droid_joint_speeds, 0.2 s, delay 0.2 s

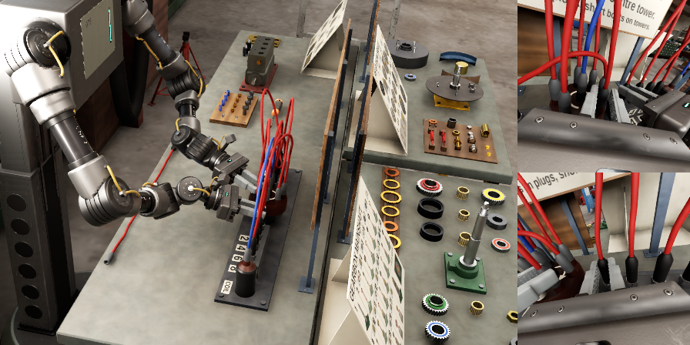R joints 36 22 -91 83 51 -37 44, 621 -105 117, 95 16 -26, 17 -99 0, 17. L joints 35 14 -89 84 44 -29 39, 591 -23 141, 89 -42 -20, -42 -91 0, 22. Torso joints 877. Base. Camera 810 -1589 1219, -11 83 -55, 98 18 7

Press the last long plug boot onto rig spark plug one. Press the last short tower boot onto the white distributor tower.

[-0.06, 0.07, -0.04, 0.20, 0.17, -0.04, -0.17, 0.71, -0.06, 0.10, -0.03, 0.22, 0.11, -0.07, -0.15, 0.73, 0.000, 0.000, 0.000, 0.00]
